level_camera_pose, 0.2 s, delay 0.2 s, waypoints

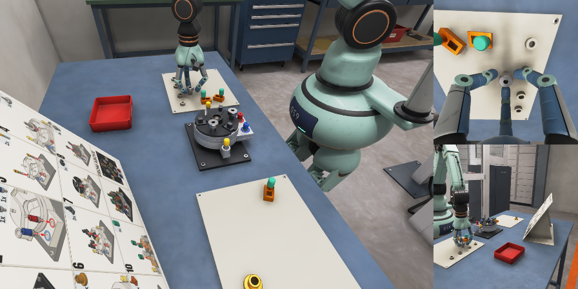R -74 419 743, 0 100 0, -98 0 20, 33, tips 0 -24 147, 21 12 146, -21 12 146. Base. Camera 453, 3 68 73, 100 -4 0
R481605436500600500402500520033t500500500i500500500m500500500 B500500500

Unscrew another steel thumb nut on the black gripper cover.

R483595432500600500414500551033i500500501m499500501 B501500500
